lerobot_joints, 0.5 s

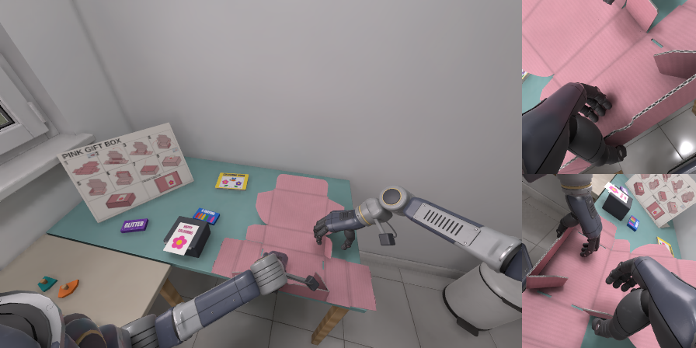R joints 45 79 -105 74 121 -56 -66, 492 -149 852, -8 1 -100, 13 99 0, 58, tips 15 12 124, 21 84 125, 4 86 125, -13 87 122, -27 84 111. L joints 32 19 -84 96 -3 -78 50, 398 7 751, -13 1 -99, -99 9 13, 59, tips 15 -10 125, 21 -86 124, 4 -82 125, -12 -77 122, -28 -79 109. Torso joints 577. Base. Camera 114 13 1446, 74 13 -66, 17 -99 0
{"right_j1.pos": 44.8, "right_j2.pos": 79.2, "right_j3.pos": -105.4, "right_j4.pos": 74.2, "right_j5.pos": 120.8, "right_j6.pos": -56.4, "right_j7.pos": -65.8, "right_grip.pos": 61, "right_thumb_x.pos": 15.0, "right_thumb_y.pos": 11.5, "right_thumb_z.pos": 124.3, "right_index_x.pos": 20.6, "right_index_y.pos": 84.4, "right_index_z.pos": 125.3, "right_middle_x.pos": 4.2, "right_middle_y.pos": 85.7, "right_middle_z.pos": 125.2, "right_ring_x.pos": -12.5, "right_ring_y.pos": 87.1, "right_ring_z.pos": 121.6, "right_little_x.pos": -26.9, "right_little_y.pos": 84.2, "right_little_z.pos": 110.6, "left_j1.pos": 31.8, "left_j2.pos": 18.6, "left_j3.pos": -84.2, "left_j4.pos": 96.3, "left_j5.pos": -3.4, "left_j6.pos": -78.3, "left_j7.pos": 50.2, "left_grip.pos": 61, "left_thumb_x.pos": 14.9, "left_thumb_y.pos": -10.0, "left_thumb_z.pos": 124.6, "left_index_x.pos": 21.3, "left_index_y.pos": -86.1, "left_index_z.pos": 124.3, "left_middle_x.pos": 3.7, "left_middle_y.pos": -81.9, "left_middle_z.pos": 124.7, "left_ring_x.pos": -12.2, "left_ring_y.pos": -77.3, "left_ring_z.pos": 121.9, "left_little_x.pos": -27.5, "left_little_y.pos": -79.1, "left_little_z.pos": 109.3, "t1.pos": 576.7, "forward.pos": 0.0, "left.pos": 0.0, "turn_left.pos": 0.0}

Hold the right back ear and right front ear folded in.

{"right_j1.pos": 40.5, "right_j2.pos": 73.6, "right_j3.pos": -104.8, "right_j4.pos": 64.5, "right_j5.pos": 120.1, "right_j6.pos": -58.4, "right_j7.pos": -76.5, "right_grip.pos": 45, "right_thumb_x.pos": 15.0, "right_thumb_y.pos": 18.0, "right_thumb_z.pos": 124.3, "right_index_x.pos": 20.6, "right_index_y.pos": 74.6, "right_index_z.pos": 125.3, "right_middle_x.pos": 4.3, "right_middle_y.pos": 76.0, "right_middle_z.pos": 125.2, "right_ring_x.pos": -12.5, "right_ring_y.pos": 77.3, "right_ring_z.pos": 121.6, "right_little_x.pos": -27.7, "right_little_y.pos": 90.4, "right_little_z.pos": 109.0, "left_j1.pos": 30.5, "left_j2.pos": 18.9, "left_j3.pos": -83.4, "left_j4.pos": 94.4, "left_j5.pos": -1.6, "left_j6.pos": -79.0, "left_j7.pos": 50.0, "left_grip.pos": 58, "left_thumb_x.pos": 15.0, "left_thumb_y.pos": -11.1, "left_thumb_z.pos": 124.8, "left_index_x.pos": 20.6, "left_index_y.pos": -81.0, "left_index_z.pos": 125.0, "left_middle_x.pos": 4.5, "left_middle_y.pos": -81.5, "left_middle_z.pos": 125.7, "left_ring_x.pos": -12.3, "left_ring_y.pos": -77.1, "left_ring_z.pos": 121.9, "left_little_x.pos": -27.5, "left_little_y.pos": -79.0, "left_little_z.pos": 109.3, "t1.pos": 577.1, "forward.pos": 0.0, "left.pos": 0.0, "turn_left.pos": 0.0}
